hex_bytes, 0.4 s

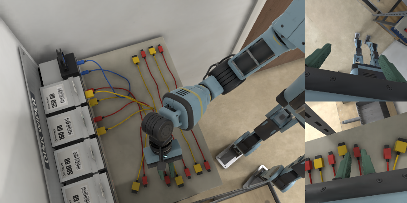R 45 989 121, 15 82 -55, -96 0 -27, 24. L 472 645 -75, 0 100 0, -66 0 75, 110. Camera 1030, 0 93 36, 100 0 0

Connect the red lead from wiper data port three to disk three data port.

7D481B8FF7EA80081EC93800800800800800800000
